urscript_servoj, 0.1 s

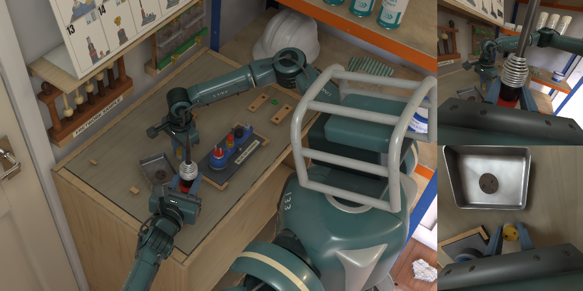R joints 93 20 -111 72 -80 72 -30, 546 -113 906, -1 0 -100, 99 -17 -1, 29. L joints 81 66 -100 133 44 6 31, 386 44 1088, 32 -94 -9, -95 -32 0, 35. Torso joints 418. Base. Camera -99 639 2101, 37 -54 -76, -80 -60 4
servoj([1.6264, 0.3552, -1.9346, 1.2584, -1.4033, 1.2651, -0.5314]) # right
rq_move(187) # right
servoj([1.4149, 1.1569, -1.7393, 2.3127, 0.7643, 0.1084, 0.5377]) # left
rq_move(175) # left
set_torso([0.418])
set_base([0.000, 0.000, 0.0000])

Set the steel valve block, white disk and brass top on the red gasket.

servoj([1.6467, 0.3661, -1.9282, 1.2798, -1.3972, 1.2802, -0.5236]) # right
rq_move(209) # right
servoj([1.4117, 1.1595, -1.7335, 2.3162, 0.7659, 0.1082, 0.5357]) # left
rq_move(195) # left
